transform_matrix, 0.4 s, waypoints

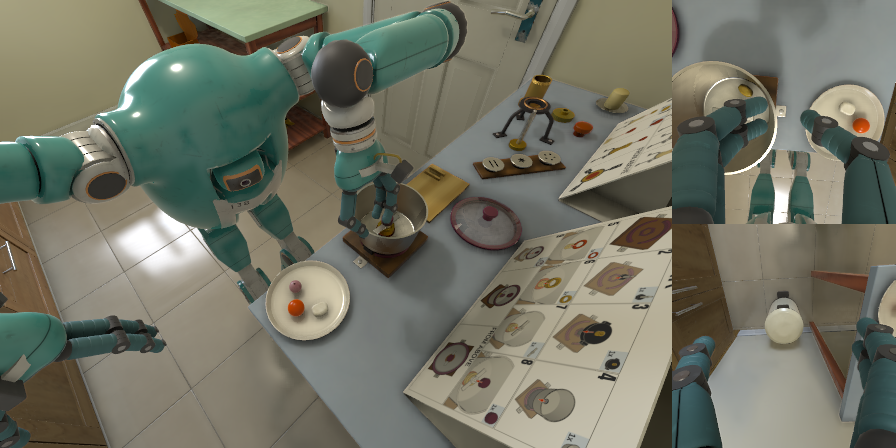R 427 -368 1053, 0 0 -100, 0 100 0, 126, tips 0 -75 146, 12 74 147, -12 74 147. L 485 50 1024, 26 1 -97, 5 -100 1, 30, tips 0 24 146, 12 -23 147, -12 -23 146. Base. Camera 683 -198 1422, -47 40 -79, 69 72 -5
right matrix: -1.000 0.000 -0.002 0.427 0.000 1.000 0.003 -0.368 0.002 0.003 -1.000 1.053; gripper: 0.126; thumb: 0.000 -0.075 0.146; index: 0.012 0.074 0.147; middle: -0.012 0.074 0.147
left matrix: 0.964 0.048 0.260 0.485 0.048 -0.999 0.006 0.050 0.260 0.006 -0.966 1.024; gripper: 0.030; thumb: 0.000 0.024 0.146; index: 0.012 -0.023 0.147; middle: -0.012 -0.023 0.146
base: 0.000 0.000 0.000

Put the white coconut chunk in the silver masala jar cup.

right matrix: -1.000 0.000 -0.002 0.426 0.000 1.000 0.004 -0.368 0.002 0.004 -1.000 1.053
left matrix: 0.812 0.573 0.113 0.486 0.568 -0.820 0.073 -0.024 0.135 0.005 -0.991 0.987
